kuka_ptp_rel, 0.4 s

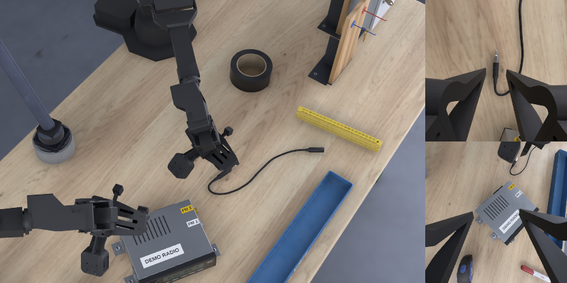R joints 36 -10 110 28 59 107, 322 -182 213, 7 54 -84, 98 11 16, 66. L joints 53 36 69 -18 78 -60, 414 108 62, 21 23 -95, 89 -46 9, 29. Camera 708 -735 1481, -20 52 -83, 91 41 4

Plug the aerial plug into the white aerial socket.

L: PTP_REL {A1 0.18, A2 0.07, A3 0.79, A4 -0.23, A5 -1.71, A6 0.74}
L: GRIP(26.3)
